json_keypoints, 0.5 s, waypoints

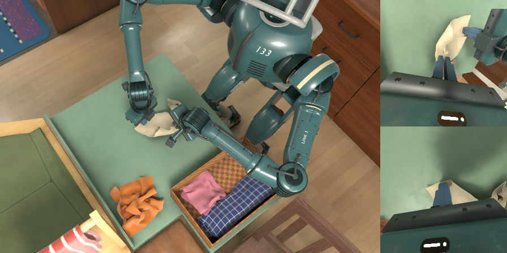R 482 -88 13, 1 0 -100, -97 -26 -1, 0. L 413 22 91, -1 -44 -90, 1 -90 44, 6. Base. Camera 734 437 1212, -28 -31 -91, -79 61 4
{"right": {"points": [480.6, -88.8, 133.2, 491.6, -85.8, 13.3, 472.3, -91.0, 13.1]}, "left": {"points": [413.9, 75.3, 198.9, 413.0, 10.5, 97.1, 412.6, 33.4, 85.7]}, "base": [0.0, 0.0, 0.000]}

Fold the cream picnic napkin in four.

{"right": {"points": [479.1, -89.3, 126.2, 489.2, -86.2, 6.2, 469.9, -91.3, 6.2]}, "left": {"points": [407.4, 78.4, 199.0, 406.9, 21.6, 92.4, 406.5, 46.7, 82.5]}}
